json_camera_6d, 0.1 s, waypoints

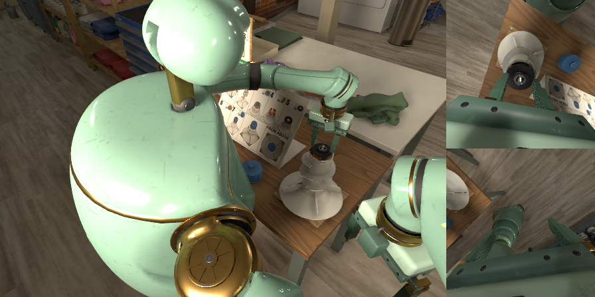R 256 199 474, 5 73 68, 25 65 -71, 110. L 309 -12 851, 5 73 68, -82 -35 44, 49. Base. Camera 850, -5 -73 -68
{"right": {"position": [0.256, 0.199, 0.474], "rotation": [0.967, -0.205, 0.153, 0.252, 0.653, -0.714], "gripper": 0.110}, "left": {"position": [0.309, -0.012, 0.851], "rotation": [-0.564, 0.584, -0.584, -0.824, -0.351, 0.445], "gripper": 0.049}, "base": [0.000, 0.000, 0.000]}

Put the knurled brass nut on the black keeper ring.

{"right": {"position": [0.256, 0.199, 0.474], "rotation": [0.967, -0.206, 0.150, 0.250, 0.653, -0.714], "gripper": 0.110}, "left": {"position": [0.297, -0.047, 0.843], "rotation": [-0.565, 0.586, -0.581, -0.823, -0.355, 0.443], "gripper": 0.046}, "base": [0.000, 0.000, 0.000]}
